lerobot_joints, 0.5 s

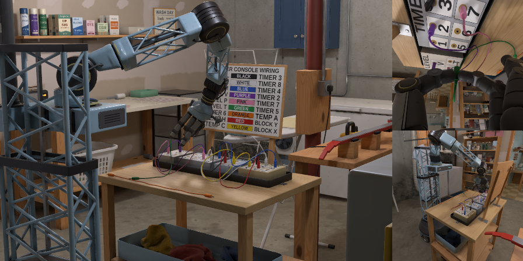R joints 49 67 55 96 -30 48 -172, 733 -18 156, -5 48 -88, -100 -4 3, 4, tips 0 -16 159, 30 94 177, 0 11 161, -30 95 177. Torso joints 679. Base. Camera -1436 -1426 607, 83 53 -16, 53 -85 -1
{"j1.pos": 48.6, "j2.pos": 66.6, "j3.pos": 55.1, "j4.pos": 96.2, "j5.pos": -30.1, "j6.pos": 47.6, "j7.pos": -172.1, "grip.pos": 2, "thumb_x.pos": 0.0, "thumb_y.pos": -16.2, "thumb_z.pos": 158.5, "index_x.pos": 30.3, "index_y.pos": 93.8, "index_z.pos": 176.8, "middle_x.pos": 0.0, "middle_y.pos": 10.9, "middle_z.pos": 160.8, "ring_x.pos": -30.3, "ring_y.pos": 94.7, "ring_z.pos": 176.7, "t1.pos": 678.6, "forward.pos": 0.0, "left.pos": 0.0, "turn_left.pos": 0.0}

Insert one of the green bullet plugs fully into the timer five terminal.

{"j1.pos": 52.8, "j2.pos": 78.9, "j3.pos": 61.8, "j4.pos": 93.4, "j5.pos": -38.7, "j6.pos": 49.1, "j7.pos": -171.1, "grip.pos": 0, "thumb_x.pos": 0.0, "thumb_y.pos": 2.8, "thumb_z.pos": 146.0, "index_x.pos": 30.3, "index_y.pos": 93.9, "index_z.pos": 176.7, "middle_x.pos": 0.0, "middle_y.pos": -20.1, "middle_z.pos": 135.3, "ring_x.pos": -30.3, "ring_y.pos": 93.7, "ring_z.pos": 176.9, "t1.pos": 680.0, "forward.pos": 0.0, "left.pos": 0.0, "turn_left.pos": 0.0}
